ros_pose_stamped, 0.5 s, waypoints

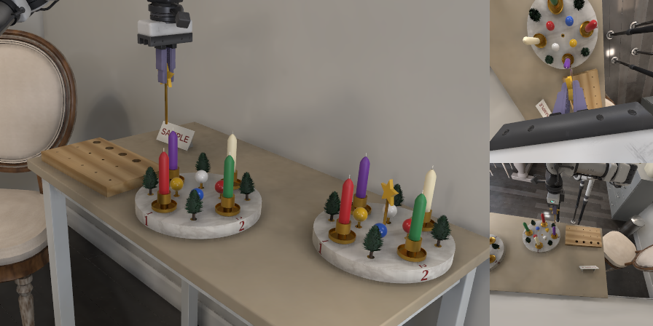R 633 -206 284, 0 0 -100, -99 15 0, 8. Base. Camera -251 -1058 575, 76 54 -37, 59 -80 5
pose: {position: {x: 0.6334, y: -0.2064, z: 0.2840}, orientation: {x: -0.652, y: 0.758, z: -0.002, w: 0.000}}
gripper: {position: 0.0077}
base: {forward: 0.0000, left: 0.0000, turn_left: 0.000}

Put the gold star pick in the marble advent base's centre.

pose: {position: {x: 0.6299, y: -0.3032, z: 0.2806}, orientation: {x: -0.662, y: 0.750, z: -0.006, w: 0.002}}
gripper: {position: 0.0000}
base: {forward: 0.0006, left: -0.0002, turn_left: 0.000}
